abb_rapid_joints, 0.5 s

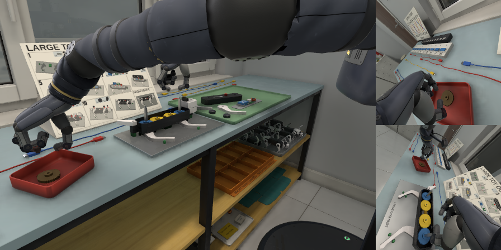R joints 84 31 -86 94 67 -57 29, 598 -39 841, 0 0 -100, 79 61 0, 14, tips 17 27 106, 17 67 108, 6 44 74, -10 41 65, -22 39 59. L joints 86 33 -101 55 60 -59 68, 742 339 781, 1 0 -100, -84 -54 -1, 12, tips 18 -28 107, 18 -66 108, 7 -43 74, -10 -40 66, -21 -39 60. Torso joints 564. Base. Camera 337 670 1024, 27 -89 -37, -96 -29 2
T_ROB_R: MoveAbsJ [83.5,31.3,-86.1,93.6,67.2,-57.4,29.4], vmax, fine, tool0;
T_ROB_R: g_MoveTo 13.7;
T_ROB_R: Set_thumb [17.1,26.8,106.5];
T_ROB_R: Set_index [17.4,67.2,107.7];
T_ROB_R: Set_middle [6.5,43.9,73.8];
T_ROB_R: Set_ring [-9.9,41.5,65.2];
T_ROB_R: Set_little [-21.9,39.4,58.6];
T_ROB_L: MoveAbsJ [86.1,33.3,-100.8,55.3,59.7,-58.8,68.3], vmax, fine, tool0;
T_ROB_L: g_MoveTo 11.8;
T_ROB_L: Set_thumb [17.8,-27.8,106.8];
T_ROB_L: Set_index [17.7,-65.8,108.2];
T_ROB_L: Set_middle [6.5,-43.3,74.4];
T_ROB_L: Set_ring [-9.9,-39.8,65.9];
T_ROB_L: Set_little [-21.0,-39.0,59.5];
Set_torso [563.8];
Set_base [0.0,0.0,0.0];

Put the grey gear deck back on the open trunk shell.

T_ROB_R: MoveAbsJ [84.1,42.6,-85.3,109.2,59.8,-65.1,47.5], vmax, fine, tool0;
T_ROB_R: g_MoveTo 27.9;
T_ROB_R: Set_thumb [16.1,17.7,107.5];
T_ROB_R: Set_index [16.0,76.8,107.7];
T_ROB_R: Set_middle [6.4,44.0,74.0];
T_ROB_R: Set_ring [-9.9,40.6,65.5];
T_ROB_R: Set_little [-20.8,39.5,59.3];
T_ROB_L: MoveAbsJ [87.1,40.5,-97.5,65.8,65.9,-53.1,51.0], vmax, fine, tool0;
T_ROB_L: Set_thumb [17.7,-28.2,106.8];
T_ROB_L: Set_index [17.2,-66.2,108.1];
T_ROB_L: Set_middle [6.5,-43.4,74.6];
T_ROB_L: Set_ring [-9.9,-39.9,65.7];
T_ROB_L: Set_little [-21.1,-39.2,58.7];
Set_torso [565.5];
